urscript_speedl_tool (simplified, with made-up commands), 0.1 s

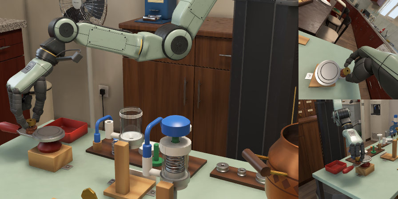R -326 444 1124, 0 100 0, -80 0 -60, 9, tips 7 38 149, 32 78 150, 8 53 84, -14 50 75. Camera 563, 0 33 95, 100 0 0

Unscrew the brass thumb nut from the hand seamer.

speedl(in_tool([0.000, 0.000, 0.000, 0.00, 0.00, 0.00]), a=5)
rq_move(223)
set_thumb([0.021, 0.019, -0.004])
set_index([-0.012, -0.016, -0.005])
set_middle([0.000, 0.000, 0.000])
set_ring([0.000, 0.000, 0.000])
